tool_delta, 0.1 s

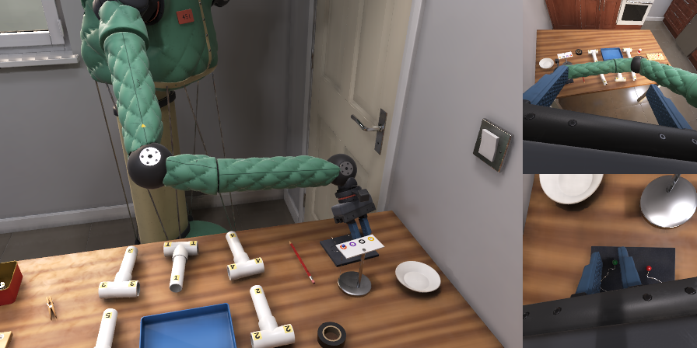R 277 747 882, 31 81 -49, -84 0 -54, 24. L 15 90 1320, -13 50 -86, -99 1 16, 110. Camera 1590, 0 51 86, 100 0 0

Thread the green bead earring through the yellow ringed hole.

R498502502 L500500500500500500500
